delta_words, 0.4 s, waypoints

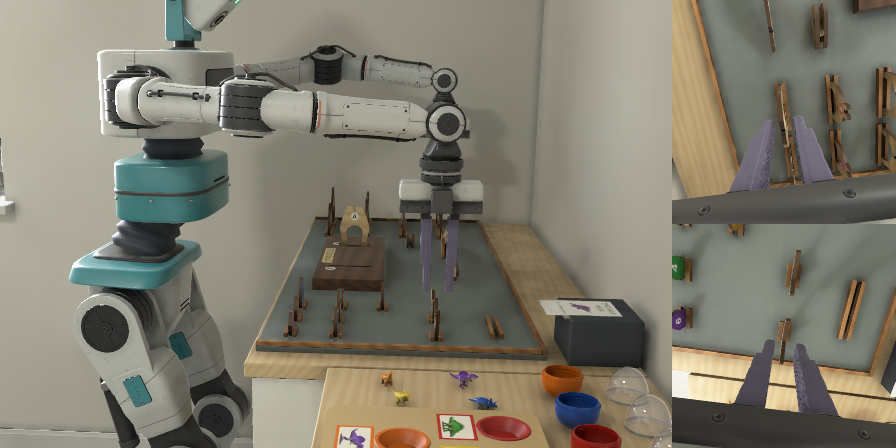R 167 361 1265, 0 100 -1, 100 0 -7, 24. L 269 320 2037, -1 100 0, -100 -1 7, 25. Base. Camera 466, 0 20 98, 100 -1 0

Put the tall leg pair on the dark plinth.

R right 0 L right 3 down 27 away 6 tipaway 0 B500500500
